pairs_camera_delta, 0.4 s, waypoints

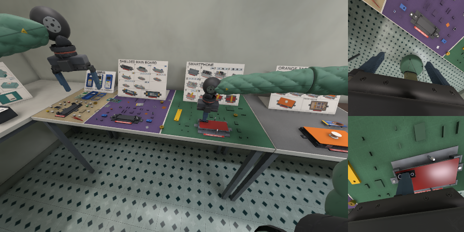R 184 17 699, -1 78 62, 98 12 -14, 0. L -386 -122 493, 0 79 61, 98 -10 14, 110. Base. Camera 486, 0 -79 -62

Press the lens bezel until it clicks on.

R: position x=-1 y=+9 z=+7 | L: position x=+0 y=+0 z=-1 | base forward=+0 left=+0 turn_left=+0.0
